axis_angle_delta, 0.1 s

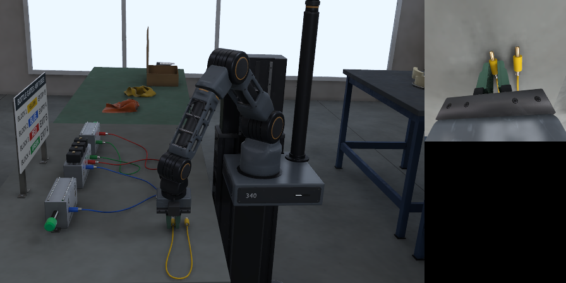R 351 -309 16, -21 0 -98, 1 100 0, 12. Base. Camera 1654 -366 699, -94 12 -32, 11 99 4

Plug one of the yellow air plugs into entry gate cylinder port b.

position: 0.0 0.0 0.4; rotation: 0.77 0.57 0.28 0.3; gripper: 0.0
base: 0.0 0.0 0.0
